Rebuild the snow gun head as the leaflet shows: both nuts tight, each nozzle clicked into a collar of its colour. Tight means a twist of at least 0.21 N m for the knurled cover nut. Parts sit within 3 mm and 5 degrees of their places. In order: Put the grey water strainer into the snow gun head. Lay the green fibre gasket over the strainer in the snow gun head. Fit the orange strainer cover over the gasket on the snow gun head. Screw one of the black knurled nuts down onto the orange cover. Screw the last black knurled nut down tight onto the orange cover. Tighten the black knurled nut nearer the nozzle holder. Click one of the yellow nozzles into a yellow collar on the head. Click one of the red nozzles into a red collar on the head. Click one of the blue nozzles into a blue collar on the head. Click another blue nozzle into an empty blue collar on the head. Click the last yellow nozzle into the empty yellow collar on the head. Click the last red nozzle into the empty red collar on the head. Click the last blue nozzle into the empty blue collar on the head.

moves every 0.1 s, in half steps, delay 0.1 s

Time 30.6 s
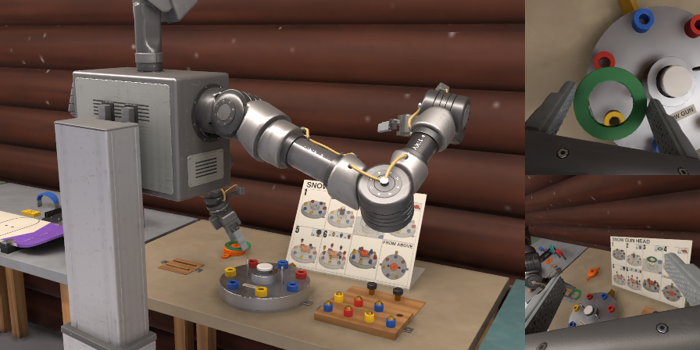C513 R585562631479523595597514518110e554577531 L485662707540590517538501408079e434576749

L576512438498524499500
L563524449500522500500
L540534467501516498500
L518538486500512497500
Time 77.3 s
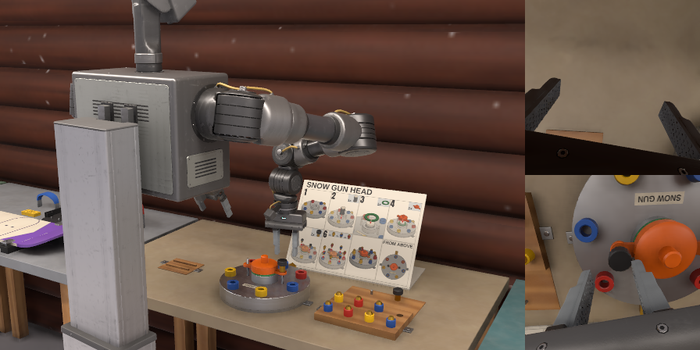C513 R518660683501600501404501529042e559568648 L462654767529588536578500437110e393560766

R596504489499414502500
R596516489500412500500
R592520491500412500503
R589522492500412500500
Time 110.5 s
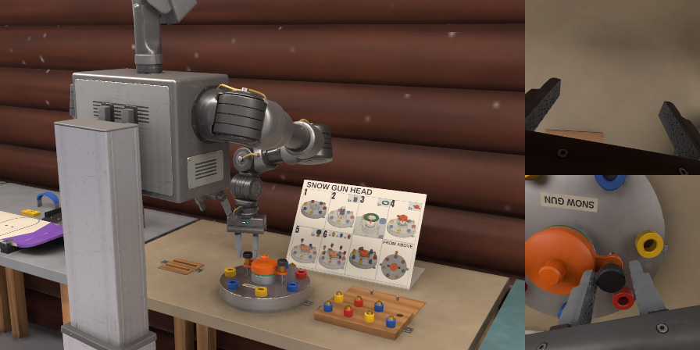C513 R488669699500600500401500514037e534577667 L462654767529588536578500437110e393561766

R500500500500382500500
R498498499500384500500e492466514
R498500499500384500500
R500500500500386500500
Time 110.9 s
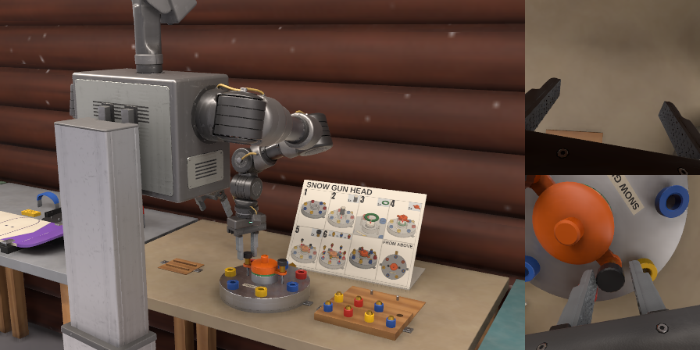C513 R488669699500600500423500436037e533571670 L462654767529588536578500437110e393561766

R500500500499386502500e491466513
R500498500499384502500
R500498500500384500500e491480509
R500500500500382500500e499492502
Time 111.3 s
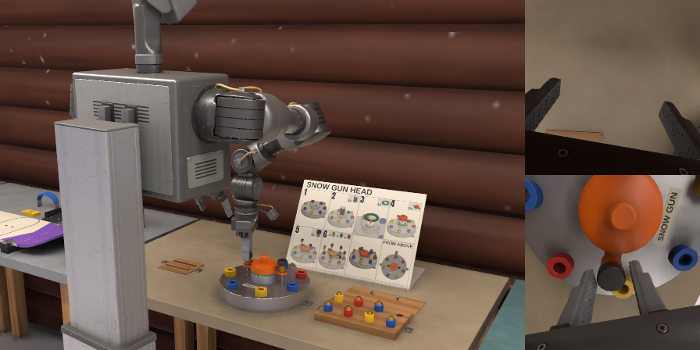C513 R488669699500600499494499400037e530564673 L462654767529588536578500437110e393561766

R500500500500384500500e500500500
R500500500500384500500e501502498
R500500500500386500500e500498500
R501500498500384500500e500500500
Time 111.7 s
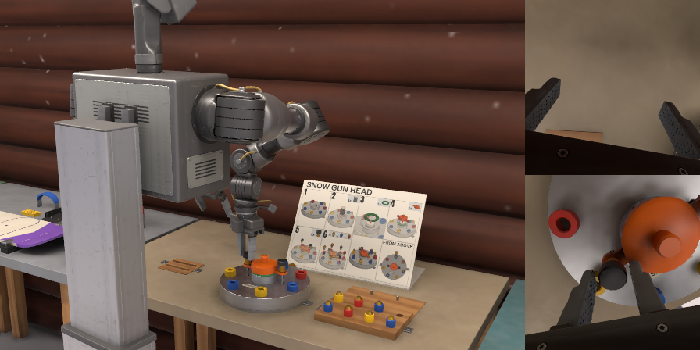C513 R488669699500600499568500427037e530564674 L462654767529588536578500437110e393561766

R500500500500384500500e500498500
R500500500500384500500e501504498
R500500500500392500479e500500500
R501500498500426500500
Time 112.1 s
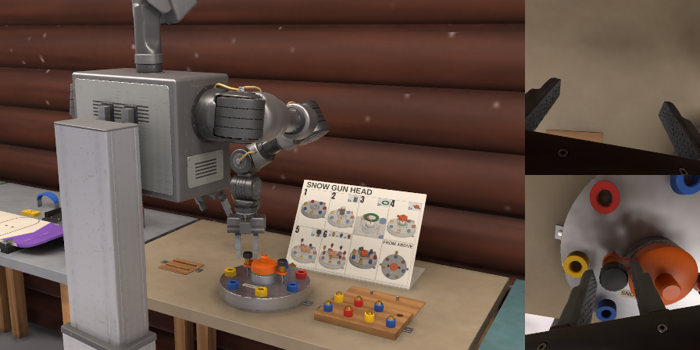C513 R488670699501600500600499500037e530564674 L462654767529588536578500437110e393561766

R500498500500466500500
hold
hold
hold
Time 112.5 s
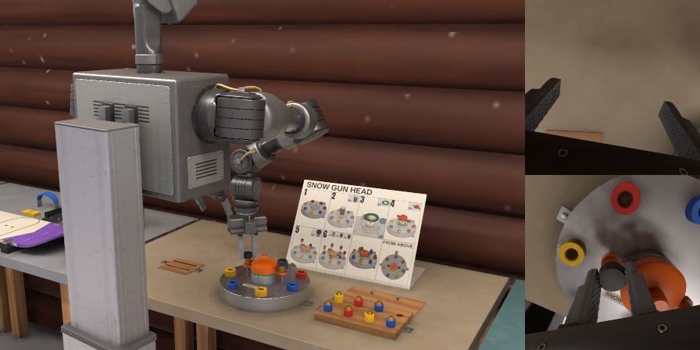C513 R489670699501600500597499524027e529563674 L462654767529588536578500437110e393561766

hold
R497500500500538503500
R497500500500578503500
R497500500502598501500
R497500500500600500500
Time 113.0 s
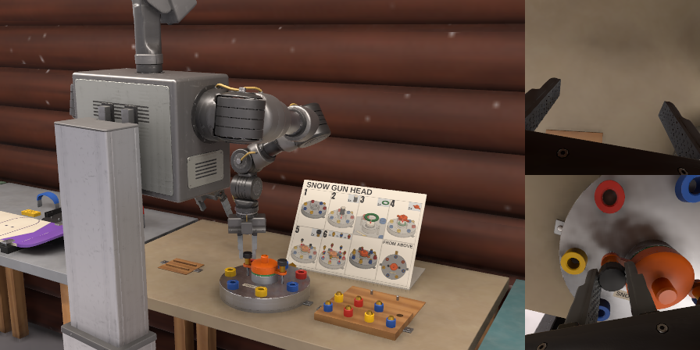C513 R488670699501600500600499491027e531565673 L462654767529588536578500437110e393561766

R497500500500600500500
R498500499500600500500
R498500499500600500500
R498500499500600500500
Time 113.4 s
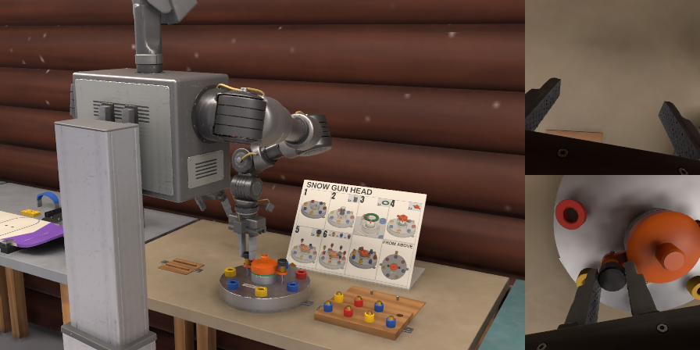C513 R488670699500600499571499429027e532571670 L462654767529588536578500437110e393561766

R498500499500602500500e506514492
R498500499500598500500e500500500
R498500499500590500500
R498498499500578500500e505510493
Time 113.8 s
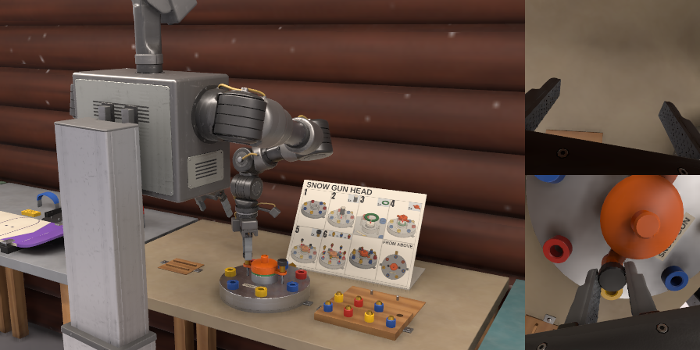C513 R488670699500600499509499400027e533574669 L462654767529588536578500437110e393561766

R498498499500572500500e503496500
R498498499500572500500
R500498497500574500500e501502498
R500498497500572500500e502496501
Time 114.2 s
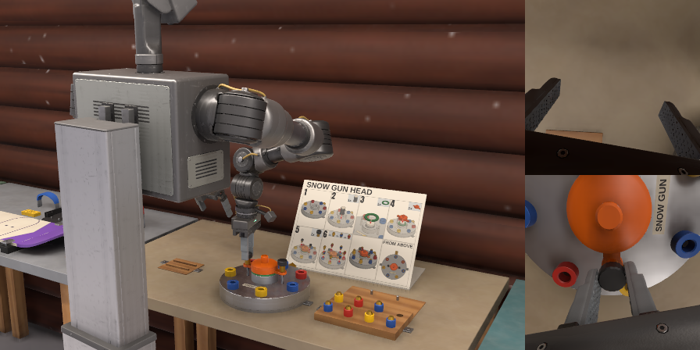C513 R488670699500600499458499409027e533575668 L462654767529588536578500437110e393561766

R500498497500572500500
R500498497500568500500e502506497
R498498496500546500500
R498498496500520500500
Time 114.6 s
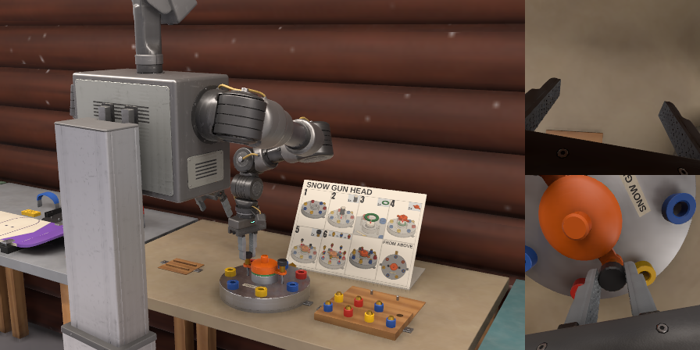C513 R488670700500600500421500439027e534576668 L462654767529588536578500437110e393561766

R498498496500506500500
hold
hold
R498498499500500500500
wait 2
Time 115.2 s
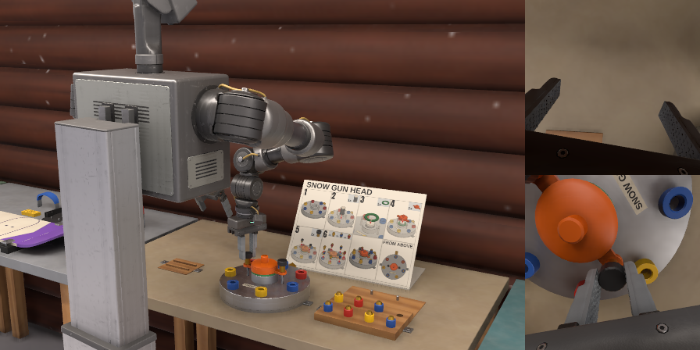C513 R488670700500600500419500442027e534576668 L462654767529588536578500437110e393561766

hold
R500500500
hold
hold
hold
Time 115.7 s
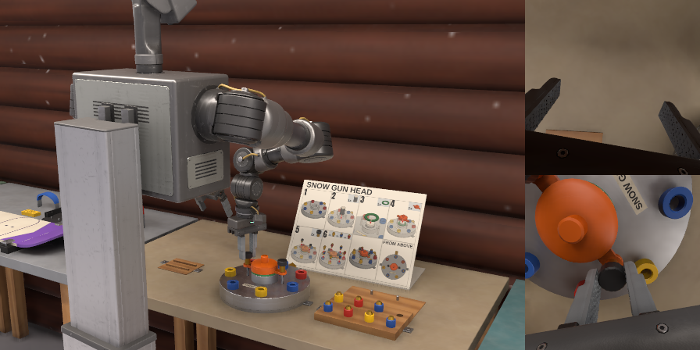C513 R488670700500600500419500442027e534576668 L462654766529588536578500437110e393561766

R500500500500500500515
hold
hold
hold
hold
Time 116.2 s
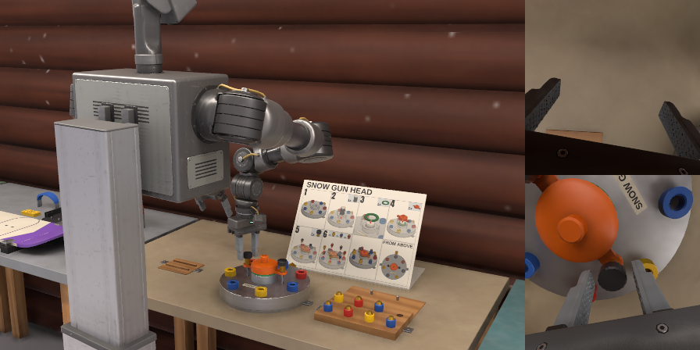C513 R488670700500600500419500442042e534576668 L462654767529588536578500437110e393561766

hold
R498494499500498500500
R500478497500490500500e504470508
R500460497500476500500e505446513
R502456497500448500500e504438515
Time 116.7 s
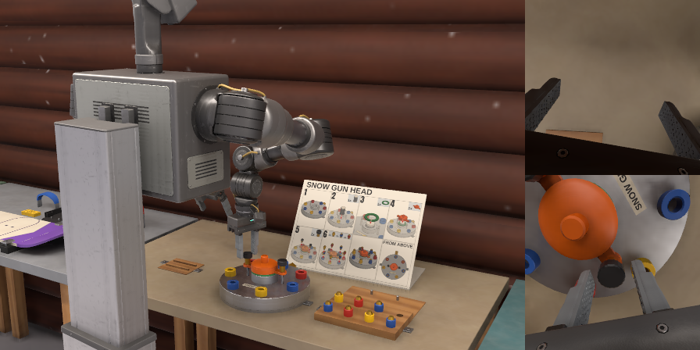C513 R488667699500600500422500438042e534574669 L462654767529588536578500437110e393561766

R506462495500422500500
R517472490500410500500
R525478486500408500500
R531488480500408500500
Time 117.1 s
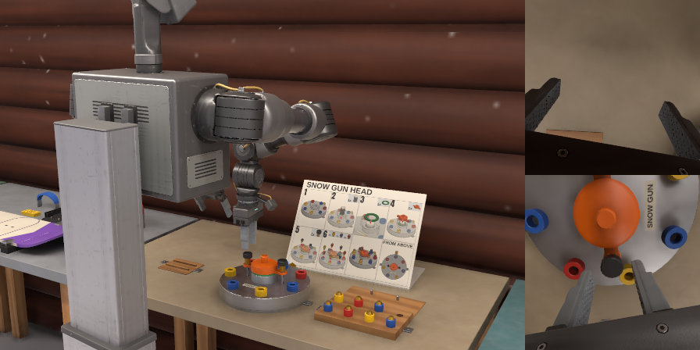C513 R490660698500600500465500406042e536563670 L462654767529588536578500437110e393561766

R532496479500406500500
R532500479498406499500
R532500479500408500500
R533498481500408500500
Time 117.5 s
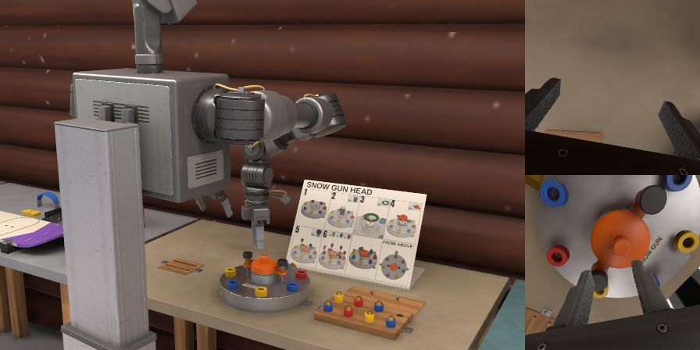C513 R497659694500600500530500405042e541558668 L462654766529588536578500437110e393561766

R534500480500408500500
R534500480500406500500
R532500479500408500500
R532500479500408500500
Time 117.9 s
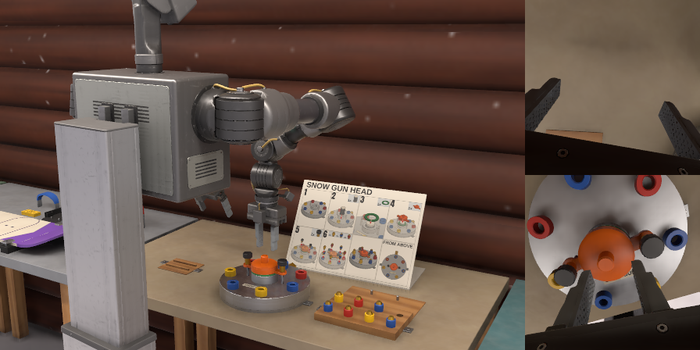C513 R504659690500600500582500443042e545553665 L462654767529588536578500437110e393561766

R531500480500408500500
R532500479500408500500e526496477
R531502480500412500500e528506474
R527512482500428500500e523514477
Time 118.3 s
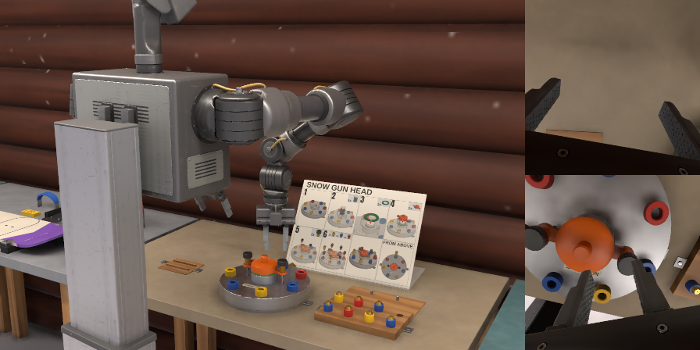C513 R510659685500600500600500504042e550550661 L462654767529588536578500437110e393561766

R521524488500452500500e519528479
R510534493500476500500e512546484
R504538498e504542491
R499536502e497534498
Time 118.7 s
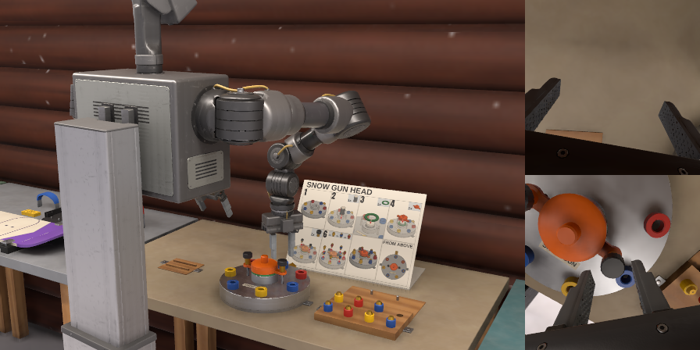C513 R514664683500600500594500534042e554556657 L462654766529588536578500437110e393561766

R499530502500500500474
R497518500
hold
R501500498
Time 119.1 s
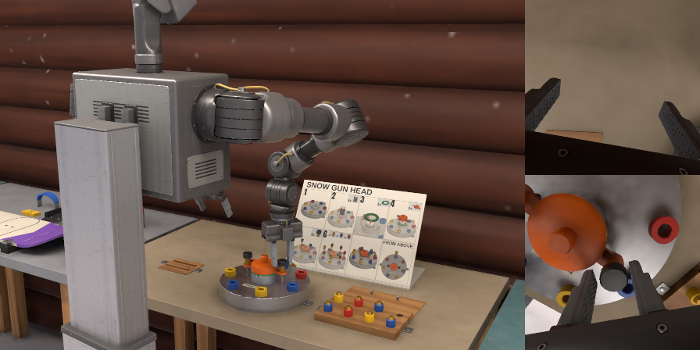C513 R514669684500600500594500534030e553561657 L462654767529588536578500437110e393561766

hold
hold
R498498499500500500500
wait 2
R498498499500546500500
R498498499500592500500
